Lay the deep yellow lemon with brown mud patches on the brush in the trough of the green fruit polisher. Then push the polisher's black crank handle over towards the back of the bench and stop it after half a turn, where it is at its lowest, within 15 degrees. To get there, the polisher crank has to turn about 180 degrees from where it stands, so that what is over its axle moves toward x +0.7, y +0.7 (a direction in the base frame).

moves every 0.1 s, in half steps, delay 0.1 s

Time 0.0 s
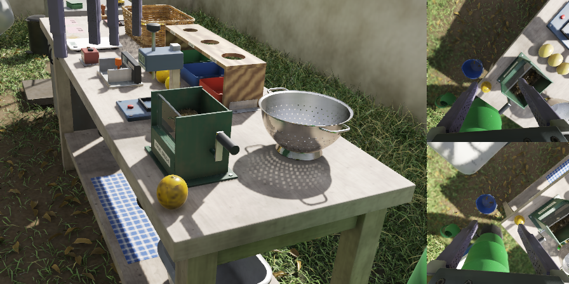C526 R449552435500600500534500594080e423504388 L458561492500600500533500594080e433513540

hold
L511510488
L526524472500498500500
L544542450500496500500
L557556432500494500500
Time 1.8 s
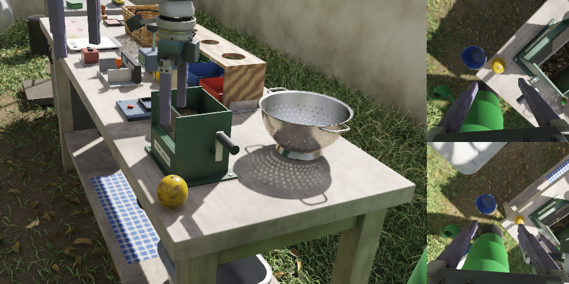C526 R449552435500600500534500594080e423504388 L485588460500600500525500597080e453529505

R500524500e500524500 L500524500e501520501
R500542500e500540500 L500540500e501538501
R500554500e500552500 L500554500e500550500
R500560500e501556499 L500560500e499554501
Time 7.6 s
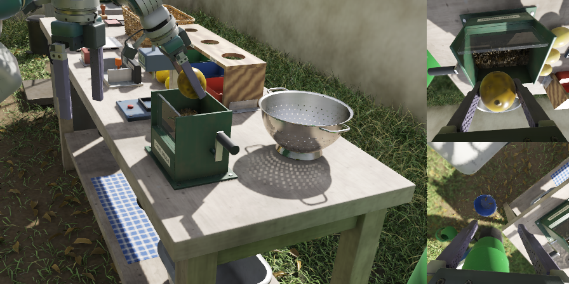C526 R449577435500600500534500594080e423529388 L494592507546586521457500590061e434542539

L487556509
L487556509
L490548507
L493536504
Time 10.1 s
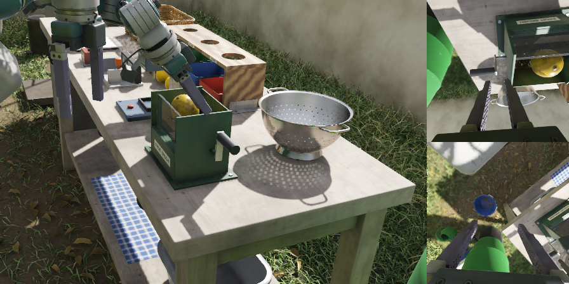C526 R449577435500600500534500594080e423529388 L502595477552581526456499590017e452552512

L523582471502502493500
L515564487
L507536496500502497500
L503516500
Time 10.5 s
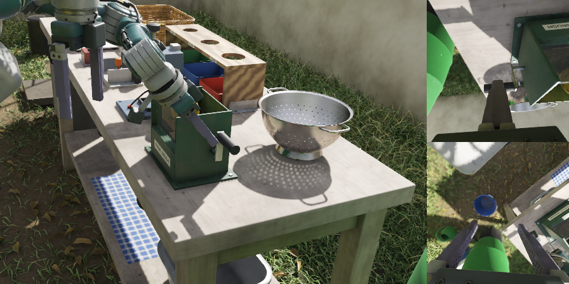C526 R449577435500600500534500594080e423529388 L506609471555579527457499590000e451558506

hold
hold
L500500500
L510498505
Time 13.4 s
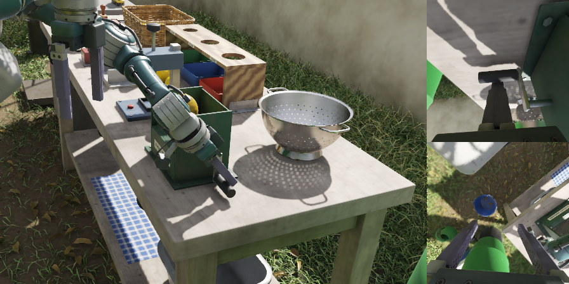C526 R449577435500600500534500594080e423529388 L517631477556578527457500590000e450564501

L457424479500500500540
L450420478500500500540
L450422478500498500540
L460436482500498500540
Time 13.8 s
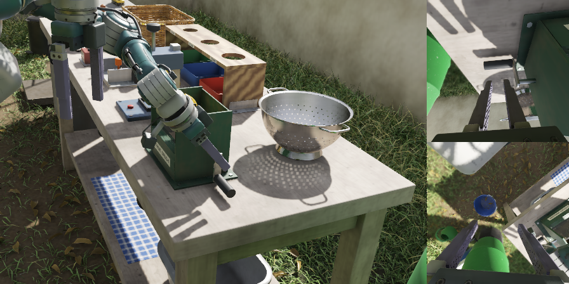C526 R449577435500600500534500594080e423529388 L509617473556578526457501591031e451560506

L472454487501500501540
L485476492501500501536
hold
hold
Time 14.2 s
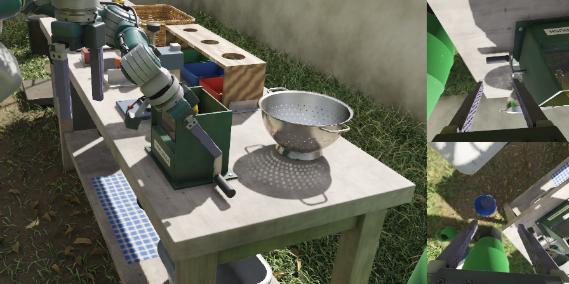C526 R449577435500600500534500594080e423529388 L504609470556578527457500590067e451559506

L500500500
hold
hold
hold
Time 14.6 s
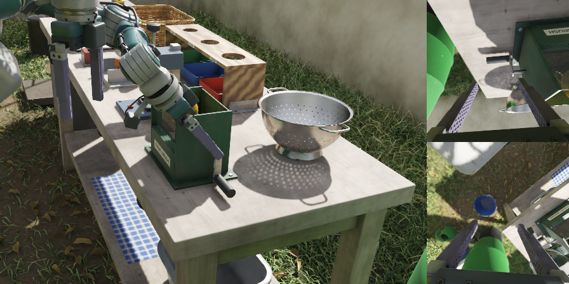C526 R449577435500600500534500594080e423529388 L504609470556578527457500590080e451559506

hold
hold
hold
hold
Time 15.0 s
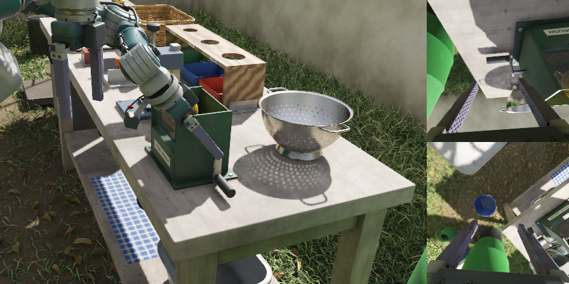C526 R449577435500600500534500594080e423529388 L504609470556578527457500590080e451559506

hold
hold
hold
hold
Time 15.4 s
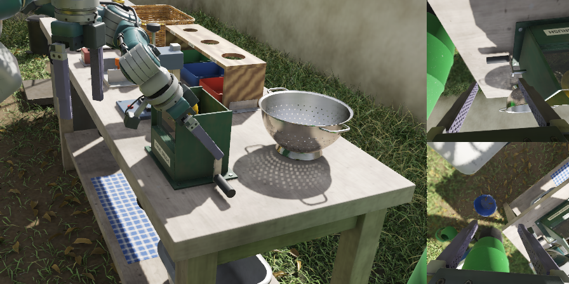C526 R449577435500600500534500594080e423529388 L504609470556578527457500590080e451559506

done
